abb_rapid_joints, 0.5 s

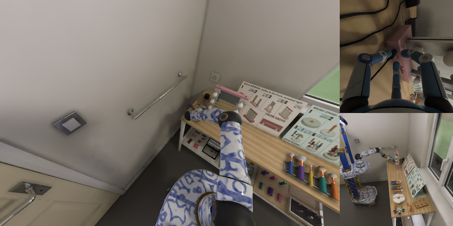R joints -3 78 38 77 53 -69 -10, 730 142 52, 77 -40 -50, 5 -74 67, 26, tips 0 -21 146, 18 10 146, -19 11 147. Torso joints 571. Base. Head 22 50. Camera 12 180 811, 60 24 -77, 38 -93 0
MoveAbsJ [-3.3,78.2,38.2,77.4,52.8,-68.7,-10.1], vmax, fine, tool0;
g_MoveTo 26.0;
Set_thumb [0.0,-21.1,146.5];
Set_index [17.7,10.0,146.2];
Set_middle [-18.6,10.8,146.6];
Set_torso [570.7];
Set_base [0.0,0.0,0.0];
Set_head [22.0,49.9];

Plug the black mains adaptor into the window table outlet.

MoveAbsJ [-3.6,76.3,38.8,80.9,53.5,-70.7,-8.7], vmax, fine, tool0;
g_MoveTo 27.5;
Set_thumb [0.0,-21.8,146.3];
Set_index [18.7,10.8,146.5];
Set_middle [-18.7,10.5,146.7];
